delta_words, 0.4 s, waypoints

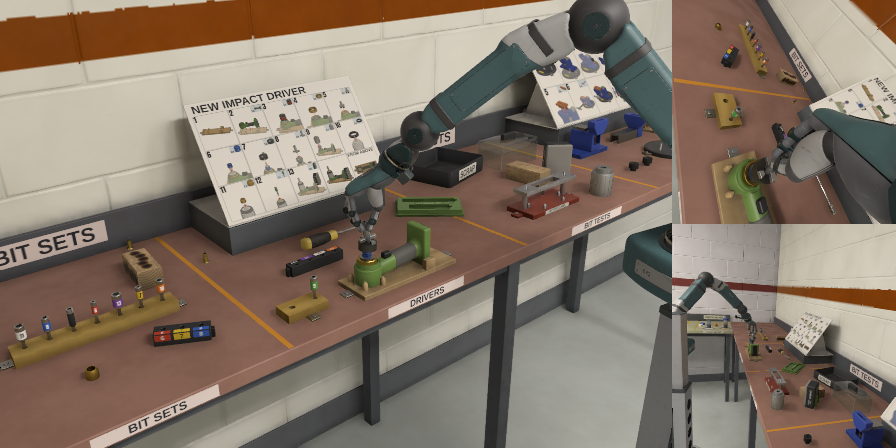R 38 541 1240, 1 100 4, -94 0 33, 2, tips 16 38 124, 21 52 125, 4 58 125. Base. Camera 690, -2 40 92, 100 4 0

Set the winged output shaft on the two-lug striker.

R down 2 tipaway 0 close 2t499508497i499495498m501493497 B500500500
